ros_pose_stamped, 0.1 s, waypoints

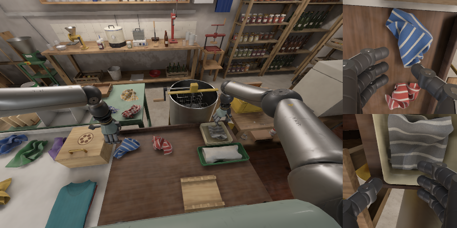R 644 -446 117, 0 -19 -98, -1 98 -19, 50, tips 0 -35 145, 23 33 146, 0 33 146, -23 33 146. L 531 270 196, -1 1 -100, 100 0 -1, 32, tips 0 26 145, 23 -24 147, 0 -24 147, -23 -24 146. Base. Camera 136 -9 779, 68 -7 -73, -11 -99 0
right_pose: {position: {x: 0.6444, y: -0.4461, z: 0.1165}, orientation: {x: -0.007, y: 0.995, z: -0.096, w: 0.001}}
right_gripper: {position: 0.0497}
right_thumb: {thumb_x: 0.0000, thumb_y: -0.0347, thumb_z: 0.1449}
right_index: {index_x: 0.0230, index_y: 0.0328, index_z: 0.1465}
right_middle: {middle_x: 0.0000, middle_y: 0.0327, middle_z: 0.1465}
right_ring: {ring_x: -0.0230, ring_y: 0.0328, ring_z: 0.1464}
left_pose: {position: {x: 0.5307, y: 0.2703, z: 0.1962}, orientation: {x: -0.709, y: -0.705, z: -0.001, w: 0.006}}
left_gripper: {position: 0.0318}
left_thumb: {thumb_x: 0.0000, thumb_y: 0.0255, thumb_z: 0.1450}
left_index: {index_x: 0.0230, index_y: -0.0240, index_z: 0.1468}
left_middle: {middle_x: 0.0000, middle_y: -0.0240, middle_z: 0.1467}
left_ring: {ring_x: -0.0230, ring_y: -0.0237, ring_z: 0.1465}
base: {forward: 0.0000, left: 0.0000, turn_left: 0.000}

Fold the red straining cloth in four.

right_pose: {position: {x: 0.6459, y: -0.4397, z: 0.1252}, orientation: {x: -0.004, y: 0.997, z: -0.072, w: -0.001}}
right_thumb: {thumb_x: 0.0000, thumb_y: -0.0350, thumb_z: 0.1449}
right_index: {index_x: 0.0230, index_y: 0.0333, index_z: 0.1463}
right_middle: {middle_x: 0.0000, middle_y: 0.0332, middle_z: 0.1464}
left_pose: {position: {x: 0.5309, y: 0.2704, z: 0.1961}, orientation: {x: -0.709, y: -0.705, z: 0.003, w: 0.008}}
left_gripper: {position: 0.0320}
left_thumb: {thumb_x: 0.0000, thumb_y: 0.0257, thumb_z: 0.1449}
left_index: {index_x: 0.0230, index_y: -0.0235, index_z: 0.1467}
left_middle: {middle_x: 0.0000, middle_y: -0.0241, middle_z: 0.1466}
left_ring: {ring_x: -0.0230, ring_y: -0.0238, ring_z: 0.1464}
